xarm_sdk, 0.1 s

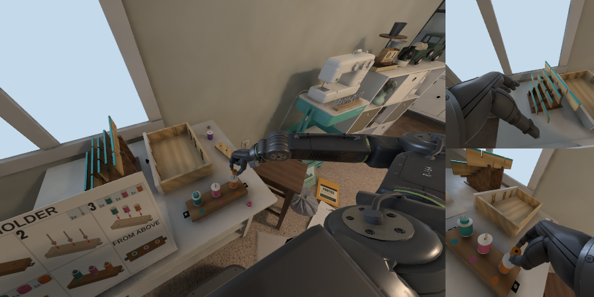R 407 -223 138, -7 30 -95, 97 22 0, 8, tips 13 24 104, 13 52 105, 6 38 53, -8 35 47, -18 35 43. L 490 343 371, 15 -48 -87, -96 -29 0, 81, tips 13 10 103, 18 -89 104, 3 -90 105, -11 -90 102, -24 -88 86. Base. Head -26 46. Camera 125 -35 602, 63 -31 -72, -44 -90 0
right.set_servo_cartesian([406.9, -223.4, 137.8, -179.9, -17.9, 102.9])
right.set_gripper_position(85)
right.move_thumb(12.9, 24.5, 104.3)
right.move_index(12.9, 52.3, 105.0)
right.move_middle(5.8, 38.0, 52.5)
right.move_ring(-8.3, 35.2, 47.2)
right.move_little(-18.4, 35.3, 42.8)
left.set_servo_cartesian([490.4, 343.1, 370.7, 179.9, -30.0, -72.8])
left.set_gripper_position(850)
left.move_thumb(12.6, 10.3, 103.3)
left.move_index(17.7, -89.0, 104.3)
left.move_middle(3.3, -89.5, 105.2)
left.move_ring(-10.5, -90.1, 102.1)
left.move_little(-23.6, -87.9, 85.7)
base.move(0.0, 0.0, 0.0)
head.move(-25.9, 45.7)

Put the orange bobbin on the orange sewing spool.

right.set_servo_cartesian([407.2, -223.4, 133.7, -179.9, -17.8, 102.8])
right.set_gripper_position(0)
right.move_thumb(13.7, 36.0, 101.1)
right.move_index(14.8, 42.3, 101.6)
right.move_ring(-8.3, 35.4, 47.2)
right.move_little(-18.1, 35.3, 42.7)
left.set_servo_cartesian([490.0, 343.4, 370.9, 179.9, -30.0, -72.8])
left.move_index(17.8, -89.0, 104.3)
left.move_middle(3.3, -89.5, 105.3)
base.move(0.0, -0.1, 0.0)
head.move(-26.1, 45.7)
